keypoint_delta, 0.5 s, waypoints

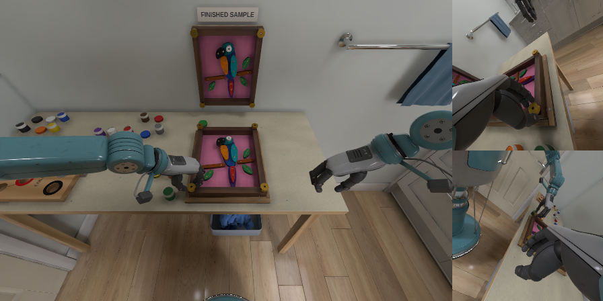R 262 415 242, 0 100 -1, -99 0 16, 32, tips 15 23 125, 24 70 125, 6 70 126. L -107 482 288, 0 100 1, -87 0 -50, 23, tips 15 -28 125, 24 -67 126, 6 -65 125. Base. Head 0 49. Camera 553, 0 75 66, 100 0 0

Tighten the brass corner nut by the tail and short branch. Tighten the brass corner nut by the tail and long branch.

R458510512490501534511500470t499499500i500500500m500501500 L500470501508501476492501518t500505500i499496499m500495500 B500500500 E496501
